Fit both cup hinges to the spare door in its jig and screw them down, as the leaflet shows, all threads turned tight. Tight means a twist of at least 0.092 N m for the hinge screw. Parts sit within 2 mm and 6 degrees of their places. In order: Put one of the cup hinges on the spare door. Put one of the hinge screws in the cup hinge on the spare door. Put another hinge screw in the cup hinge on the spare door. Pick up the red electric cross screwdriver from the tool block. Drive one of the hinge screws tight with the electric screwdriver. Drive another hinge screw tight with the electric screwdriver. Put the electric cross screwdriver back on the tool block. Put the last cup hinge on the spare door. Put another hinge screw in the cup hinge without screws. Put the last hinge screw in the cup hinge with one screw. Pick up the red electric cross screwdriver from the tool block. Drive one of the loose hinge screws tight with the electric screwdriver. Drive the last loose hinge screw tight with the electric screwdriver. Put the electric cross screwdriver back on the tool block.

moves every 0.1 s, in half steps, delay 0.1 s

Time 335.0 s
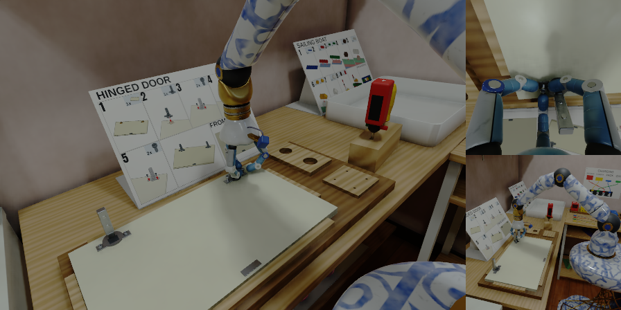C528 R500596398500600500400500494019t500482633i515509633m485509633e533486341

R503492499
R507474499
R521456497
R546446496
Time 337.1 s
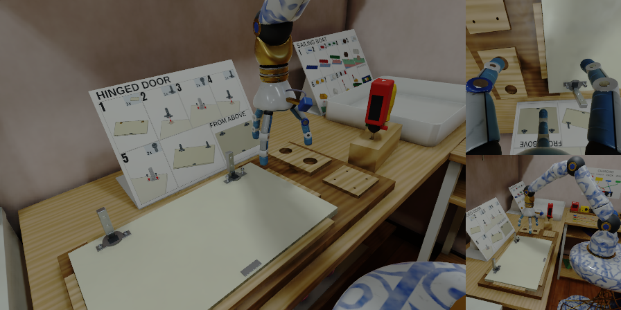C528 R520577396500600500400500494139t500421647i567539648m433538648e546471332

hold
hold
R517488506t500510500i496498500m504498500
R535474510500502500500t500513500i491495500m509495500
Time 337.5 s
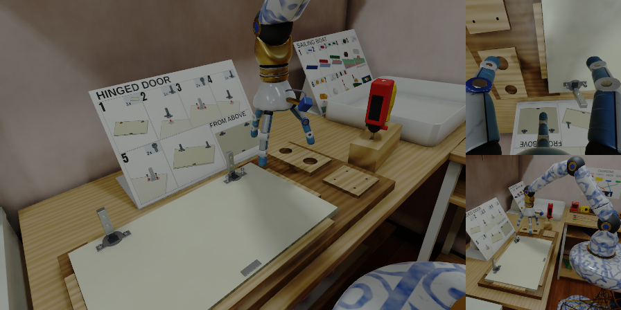C528 R520577396500600500400500494142t500418647i571541647m429541647e546471332

R555458515t500512500i490494500m510494500
R567450518500506500500t500508500i491495500m509495500
R576444523500514500500t500506500i491495500m509495500
R579442524500520500500i490495500m510495500
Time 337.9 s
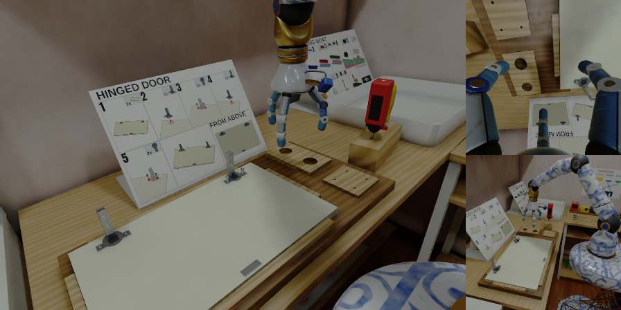C528 R532568400500600500400500498119t500433647i559534647m441534647e551469330

R581440525500522500500t500504500i491494500m510495500
R579440524500524500500t500506500i491494500m509495500
R579440524500526500500t500507500i490494500m509494500
R581440525498524499500t500508500i490495500m510494500
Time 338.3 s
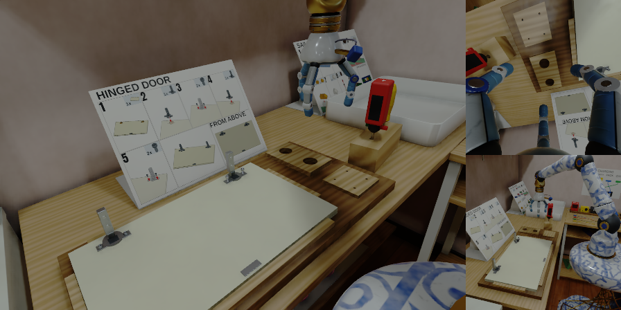C528 R550554406500600500401500517095t500441647i546526647m454527647e559466329

R584444524498524499500t500508500i496498500m504498500
R587452526500524500500t500508500i496498500m504498500
R591466528500524500500t500508500m503498500
R593480529501524498500t500497500
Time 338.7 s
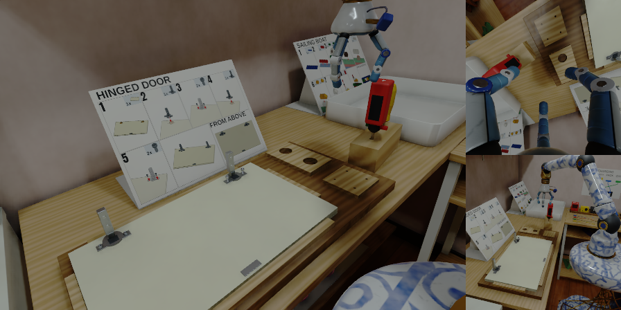C528 R566545411499600500405499531081t500450647i541524647m459524647e563468330

R583490526501522498500t500500499i494497499m505497499
R568494519501518498500i499500500m501500500
R545508513t500506499i497498499m503498499
R527520508t500502500i502501500m498501500
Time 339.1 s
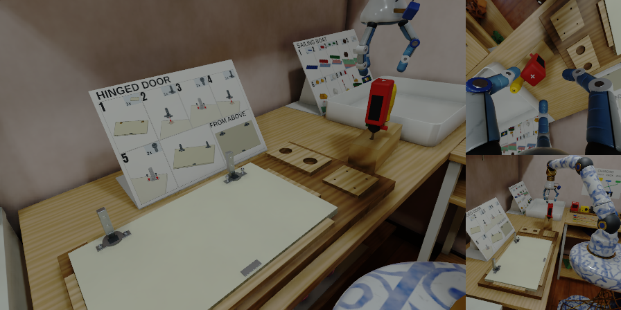C528 R582543416500600500411500545075t500450646i537522647m463522647e569472336

R517518506500500500500i500499500m499500500
R512510503t500502500i502501500m498501500
R506504501
R502502501t500502500i501501500
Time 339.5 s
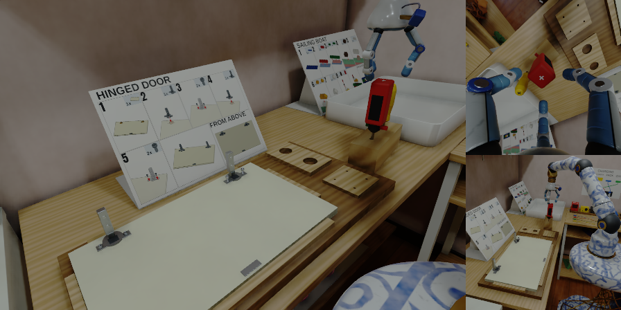C528 R585546418500600500411500545074t500453646i538522646m462522646e571475338

hold
hold
hold
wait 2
R502514496t500501500
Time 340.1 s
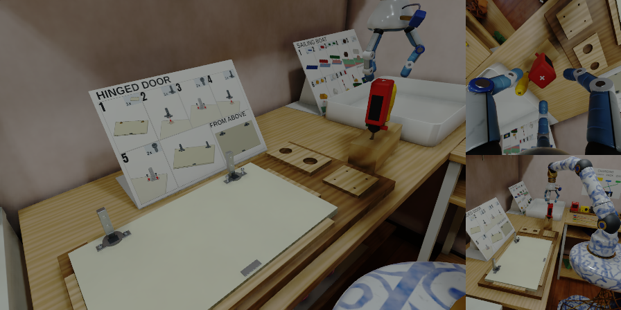C528 R586546418500600500411500545074t500455646i539522646m461522646e571475338

R503532495t500508499i490494498m510494498
R503552495t500502500i498499500m502499500
R500562496t500506499i493496499m507496499
R499566497t500499501i502501501m498501501
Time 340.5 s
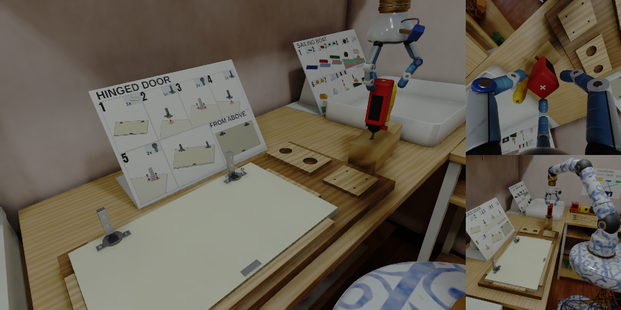C528 R586556417500600500411500545064t500459646i534520646m466520646e571475339

R500562500t500500501
R500552500
R500538500
R500524500
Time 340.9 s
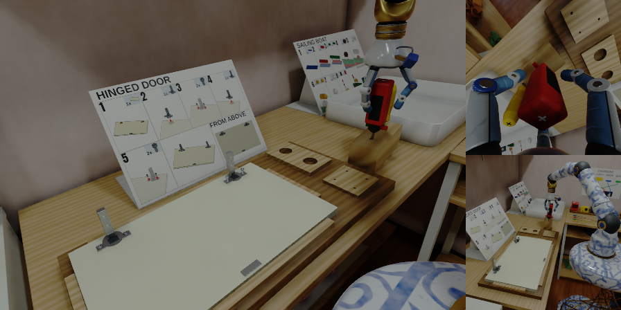C528 R586566417500600500411500545065t500459647i535520646m465520646e572478341

R500514500
R500506500
hold
R500500500
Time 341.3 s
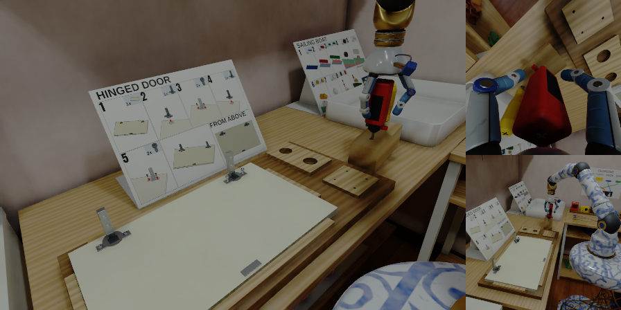C528 R586569417500600500411500545065t500459647i535520646m465520646e572479341

Rt500505500i496498500m504498500
hold
Rt500505500i496498500m504498500
Rt500505500i496497500m504498500
Rt500505500i496497500m504498500
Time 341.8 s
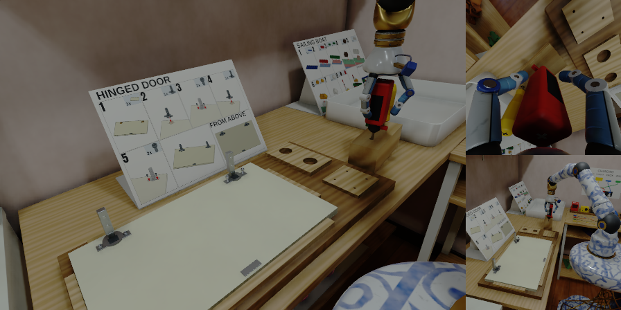C528 R586569417500600500411500545056t500464647i531518646m468518646e572479341

Rt500505500i496497500m504498500
Rt500505500i496498500m499500500
Rt500505500i496498500m499500500
Rt500505500i496498500
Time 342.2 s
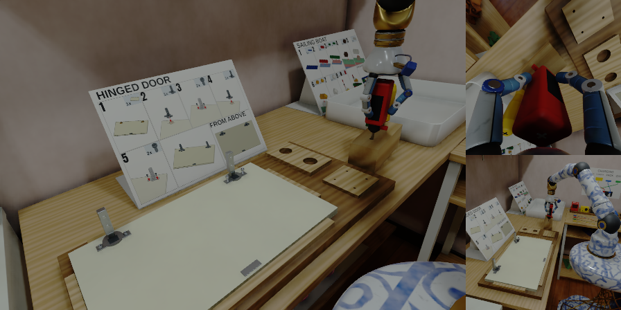C528 R586569417500600500411500545047t500470647i527515646m470517647e572479341

Rt500500499i496498500
Rt500499500i496498500
Rt500508498i493496498m508495498
Rt500520493i479488490m523487491
Rt500529486i468482479m535480481
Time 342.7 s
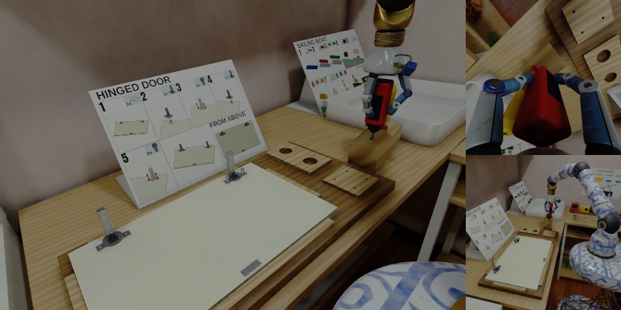C528 R586569417500600500411500545043t500473647i523514647m470517647e572479341

Rt500529484i466480475m537478477
Ri467480476
Ri467481477m537478478
hold
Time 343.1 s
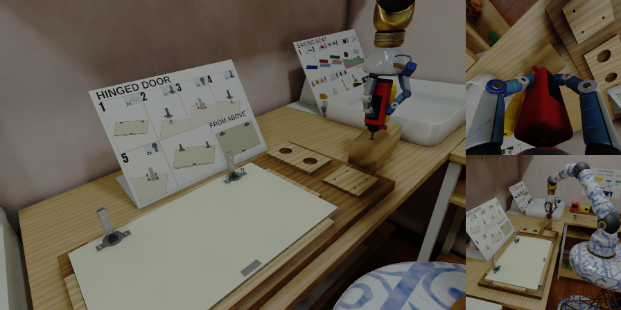C528 R586569417500600500411500545040t500475646i522513646m471518646e572479341

hold
hold
hold
R498496499
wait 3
R501482498t500527486i466482477
R501462498
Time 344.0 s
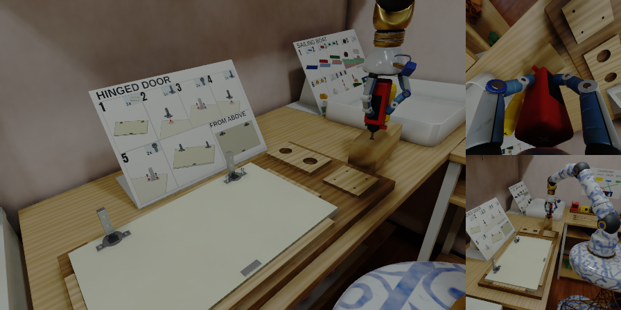C528 R586569417500600500411500545040t500475646i522513646m471518646e572478341

R501440498
R498424499
R495410497
R484408497
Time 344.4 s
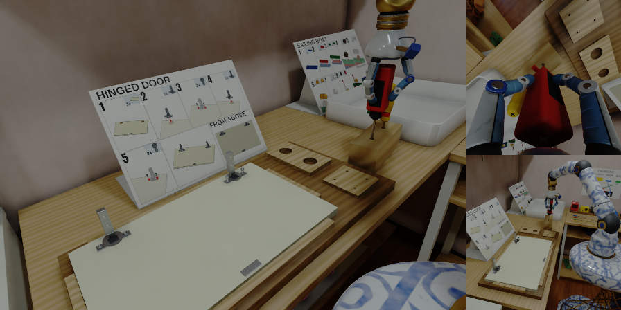C528 R586558417500600500411500545040t500475646i522513646m471518646e571475339

R450434489
R415470484
R392494480
R390502479
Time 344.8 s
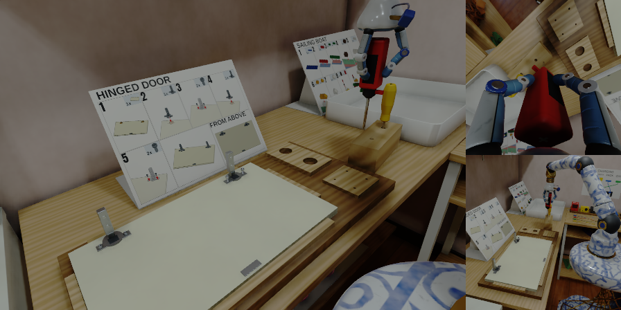C528 R576545414500600500411500545040t500475646i522513646m470518646e567471334

R390508479
R390508479i466483477
R390506479
R389506478
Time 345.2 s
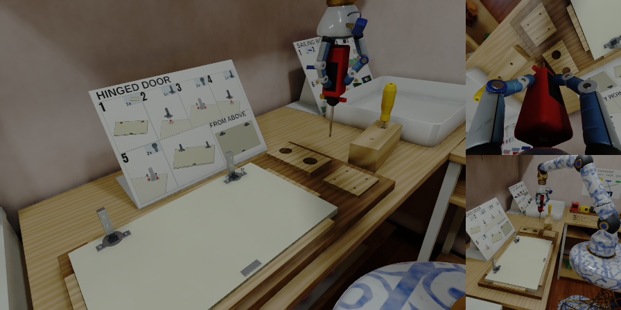C528 R553547410500600500411500545040t500475646i521513646m470518646e558467330

R389508478499498502500
R390508479
R390508479
R390508479
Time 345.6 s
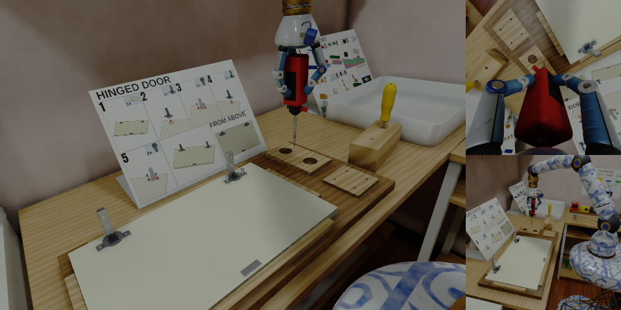C528 R530549404500600499410501544040t500476646i521513646m470518646e550467328

R397510480
R407512480
R425514484
R444514487
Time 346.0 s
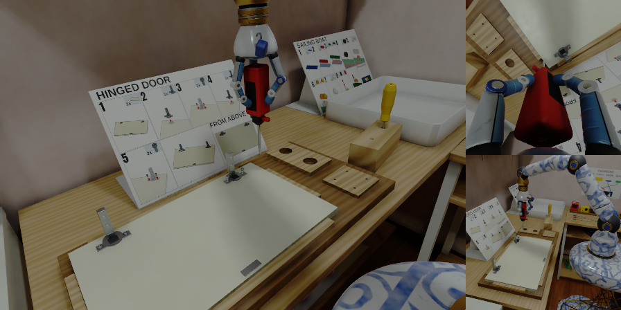C528 R507552399500600499410501544040t500476646i521513646m470518646e540470328

R466510493
R480504495i466483478m537479478
R492500498
hold
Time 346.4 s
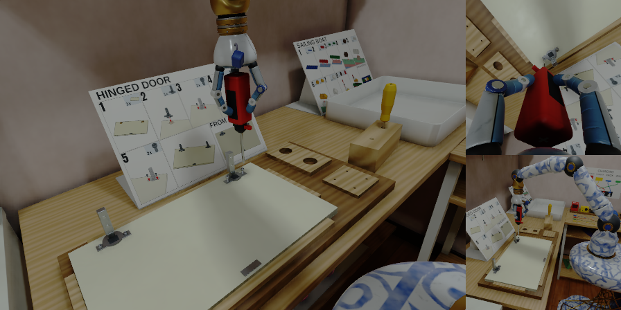C528 R500554398500600499410501544040t500476646i521514646m470518646e537471328

hold
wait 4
R499500497
R500504496
R499506493
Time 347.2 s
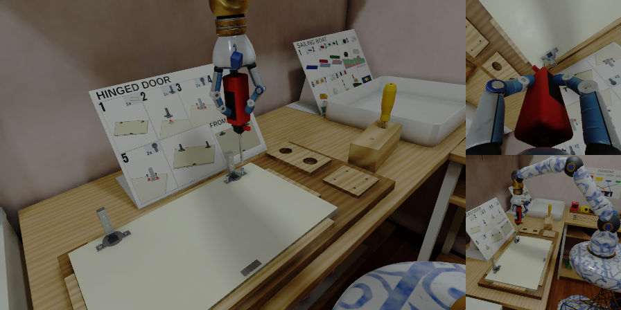C528 R500555397500600499410500544040t500476646i521514646m470518646e537471328

R499506493i466484478m538480478
R500506496
R500506500
R500506500
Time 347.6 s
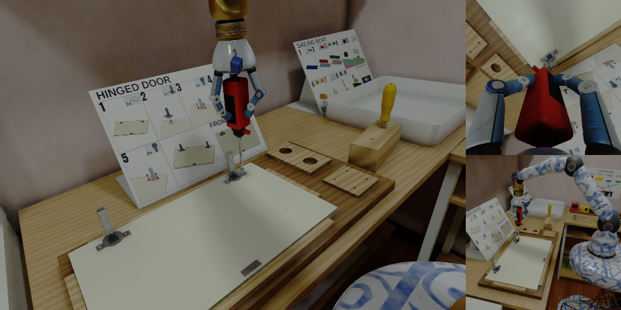C528 R500556396500600499410500544040t500476646i521514646m471518646e537471328

R500504500
R501502498
R500504500
R500506500
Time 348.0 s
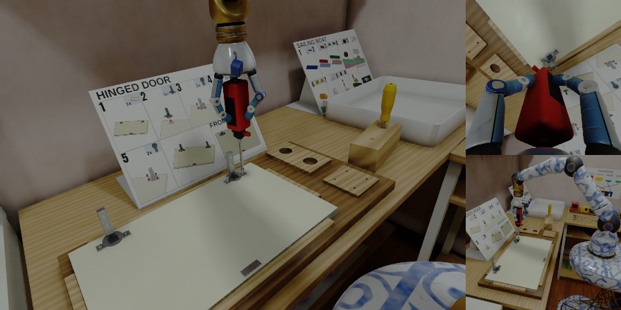C528 R500557397500600499410500544040t500476646i521514646m471518646e537471328

R500498500
hold
Ri465485477
hold
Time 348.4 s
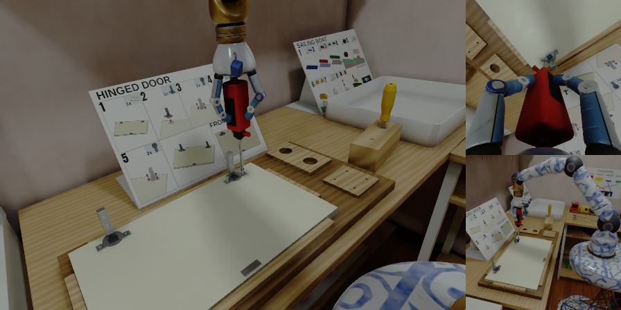C528 R500557397500600499410500544040t500476645i521514646m471518646e537471328

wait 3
R501504498
R501510498
R501514498
R500514500498502499500
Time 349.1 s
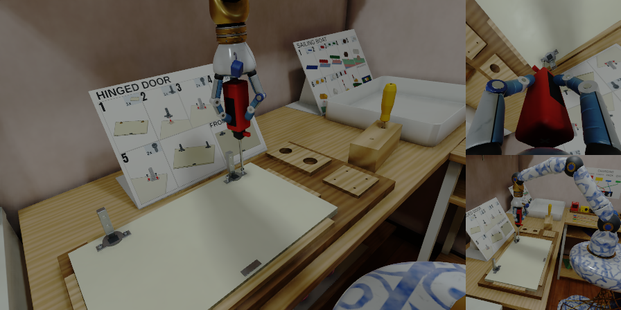C528 R500558396500600500410500544040t500476645i521514646m470518646e537471328

Rt500525487i466484478m538479477
R500512500
hold
hold
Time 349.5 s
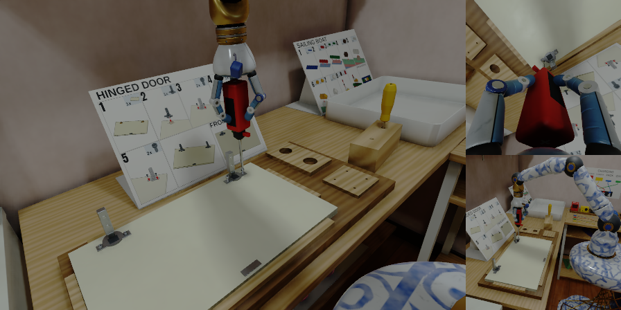C528 R500558397500600500411500545040t500476645i521515645m470518646e537471328

hold
hold
hold
R500512500498502499500
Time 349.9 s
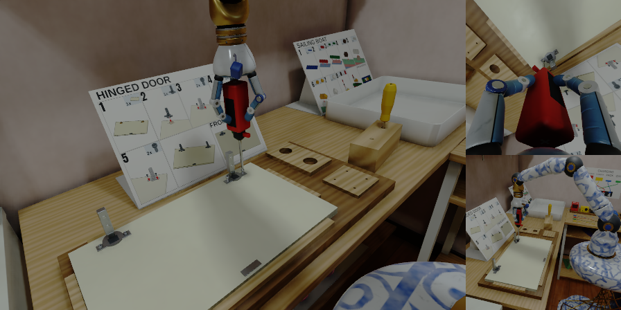C528 R500558397500600500411500545040t500476645i521515645m470518646e537471329

hold
hold
R501510498
R501510498
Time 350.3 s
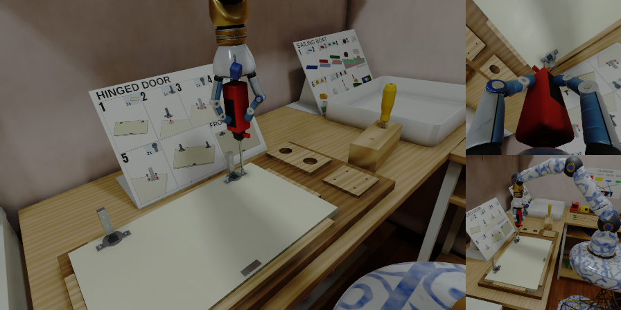C528 R500558397500600499411500546040t500476645i521515645m470518646e537472329

hold
R500510500
R501512498500502500500t500524488m539480477
hold
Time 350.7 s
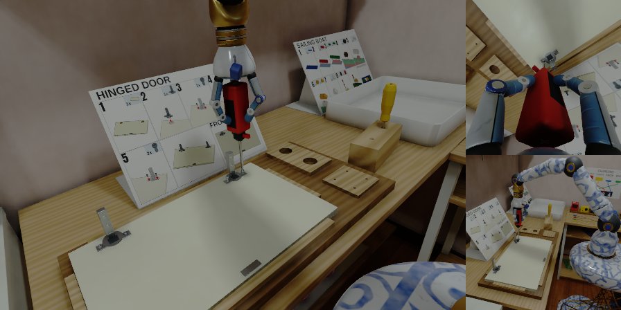C528 R500559397500600499411500546040t500476645i521515645m470518646e537472329

hold
hold
hold
R500510500
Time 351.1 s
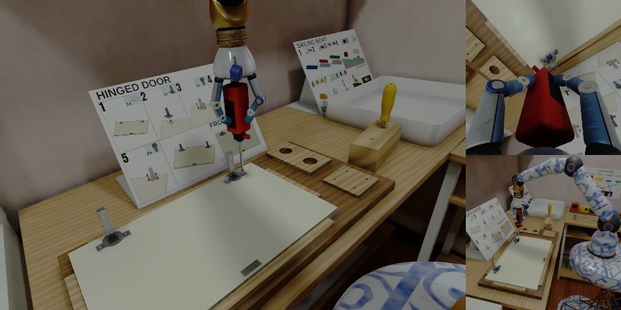C528 R500559396500600500411500546040t500476645i521515645m470519646e537471328

hold
R502510501498502499500
R502512501
hold
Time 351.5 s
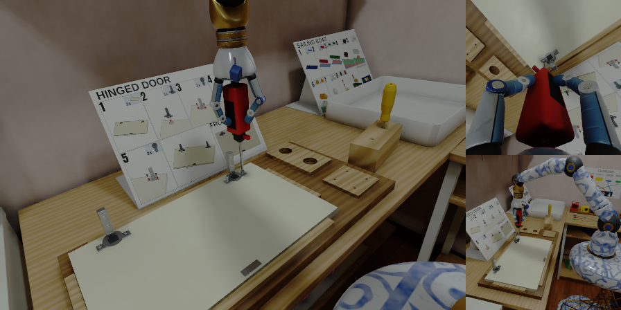C528 R500559396500600500412500547040t500476645i521515645m470519646e537471329

R500510500
hold
R500510500
hold
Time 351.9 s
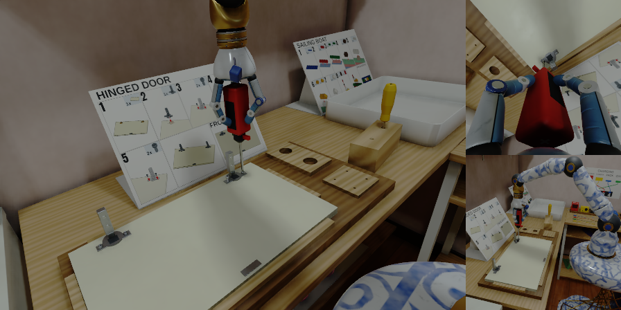C528 R500560397500600500412500547040t500476645i521515645m470519646e537472329

R500512500
hold
R501510498498502499500
hold
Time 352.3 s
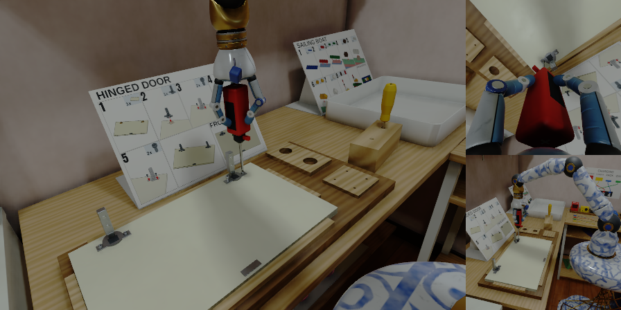C528 R500560397500600500412500547040t500476645i521515645m470519646e537472329

hold
hold
R500510500t499523489i464486479
hold
